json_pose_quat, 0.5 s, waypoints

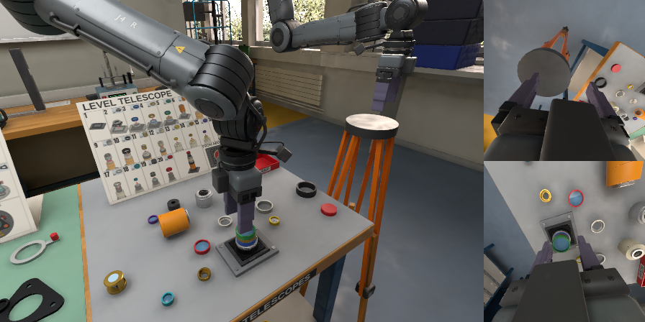R 383 -300 936, -2 -5 -100, -93 36 0, 52. L 488 184 1078, 0 0 -100, 0 -100 0, 94. Base. Camera 653 -563 1272, -61 63 -48, 74 68 -4
{"right": {"position": [0.383, -0.300, 0.936], "rotation": [0.022, 0.567, -0.823, 0.017], "gripper": 0.052}, "left": {"position": [0.488, 0.184, 1.078], "rotation": [0.000, 1.000, 0.000, 0.000], "gripper": 0.094}, "base": [0.000, 0.000, 0.000]}

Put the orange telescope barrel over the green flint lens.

{"right": {"position": [0.232, -0.354, 0.927], "rotation": [0.202, 0.563, -0.789, 0.142], "gripper": 0.069}, "left": {"position": [0.487, 0.184, 1.078]}}
